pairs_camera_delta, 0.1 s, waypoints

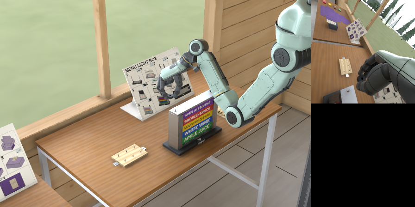R 66 -41 2053, 1 85 52, -100 -1 3, 20, tips 20 34 149, 31 73 150, 8 75 150, -13 52 68. Base. Camera 1344, -1 -85 -52

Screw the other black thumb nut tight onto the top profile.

position x=-2 y=+1 z=+1 rotation rx=+0.0 ry=+0.1 rz=-0.2 grip=-14 thumb thumb_x=+2 thumb_y=+14 thumb_z=-3 index index_x=-1 index_y=-7 index_z=-2 middle middle_x=+0 middle_y=-6 middle_z=-2 ring ring_x=+0 ring_y=+0 ring_z=+0 | base forward=-21 left=+0 turn_left=-0.5
